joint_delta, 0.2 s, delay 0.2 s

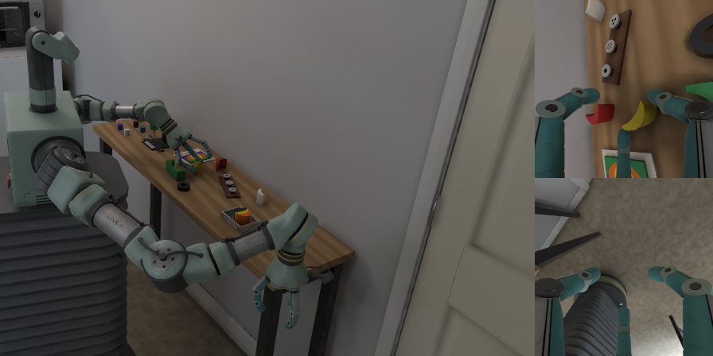R joints 60 62 -32 69 127 -149 -153, 475 -573 94, 0 4 -100, -86 -50 -2, 70, tips 0 -43 147, 38 22 147, -37 22 147. L joints 35 61 -35 112 -128 62 -136, 551 283 50, 60 -44 -67, -78 -50 -37, 70, tips 0 43 146, 38 -21 147, -37 -22 147. Torso joints 282. Base. Camera -59 -1489 971, 40 80 -46, 91 -39 11

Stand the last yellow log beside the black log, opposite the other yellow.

R500500500499500500500501t500500500i499500500m500500500 L501498499498499500500489t500491500i500499500m507505500 B500500500
